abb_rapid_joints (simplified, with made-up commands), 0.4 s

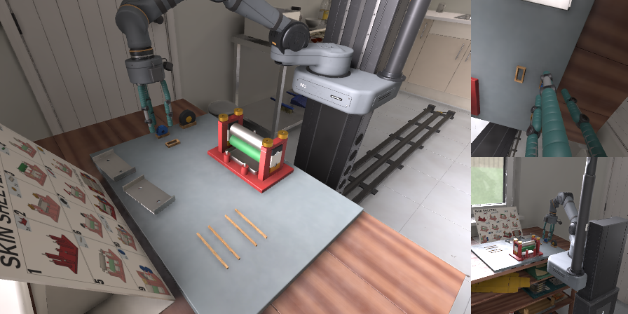R joints 39 -17 52 67 -13 76 -107, 618 -226 54, -1 14 -99, 87 -48 -7, 57. Torso joints 744. Base. Camera 914 474 467, -54 -60 -60, -76 65 3
MoveAbsJ [38.6,-17.4,52.0,67.2,-13.1,75.6,-106.9], v10, fine, tool0;
g_MoveTo 56.7;
Set_torso [743.9];
Set_base [0.0,0.0,0.0];

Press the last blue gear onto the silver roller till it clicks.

MoveAbsJ [38.9,-17.9,52.7,68.8,-12.0,72.3,-105.8], v30, fine, tool0;
g_MoveTo 28.7;
Set_base [0.1,0.0,0.0];
